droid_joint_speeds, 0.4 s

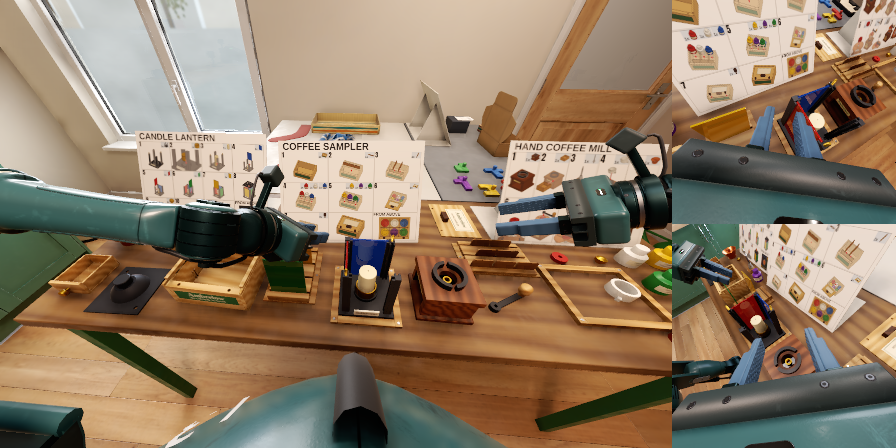R joints 73 89 -66 117 -50 51 -46, 430 -263 260, 40 74 -55, 88 -47 0, 55. L joints 105 51 -110 138 -142 50 75, 433 68 200, 65 -48 -59, -59 -81 1, 26. Torso joints 385. Base. Camera 114 6 502, 76 5 -65, 7 -100 0

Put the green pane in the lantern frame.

[0.00, 0.00, 0.00, 0.00, 0.00, 0.00, 0.00, 0.50, 0.42, 0.41, -0.49, -0.17, 1.02, -0.96, -1.51, 0.76, 0.000, 0.000, 0.000, 0.000]
